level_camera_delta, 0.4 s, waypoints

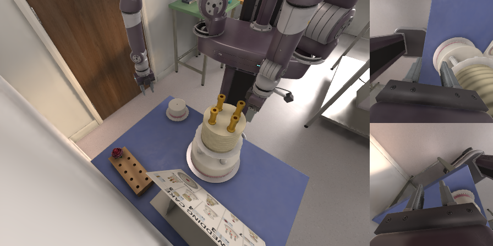R -206 661 715, 2 100 -1, 88 -1 48, 40. L 277 541 447, 1 100 -1, -59 0 -80, 48. Base. Camera 765, 0 80 60, 100 0 0

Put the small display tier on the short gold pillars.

R587495473501470503500 L430538567500503502501 B500500500
